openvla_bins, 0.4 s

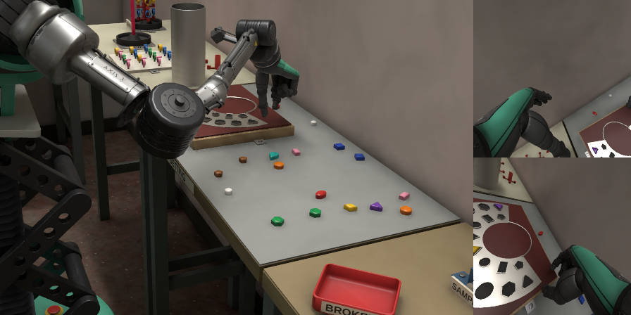R 75 -112 1410, -3 89 45, 53 -37 77, 19, tips 15 23 125, 15 71 126, 6 43 74, -10 40 66, -21 39 59. L 13 -478 1474, -3 91 42, -92 14 -37, 96, tips 15 12 123, 21 -106 124, 4 -106 125, -13 -107 122, -28 -104 102. Base. Camera 563, 3 -91 -42

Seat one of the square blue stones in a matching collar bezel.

185 141 108 126 183 154 48 128 128 128 128 128 128 128 128 128 128 128 128 128 128 128 128 128 128 128 128 128 255 128 128 128 128 128 128 128 128 128 128 128 128 128 128 128 128 128 128
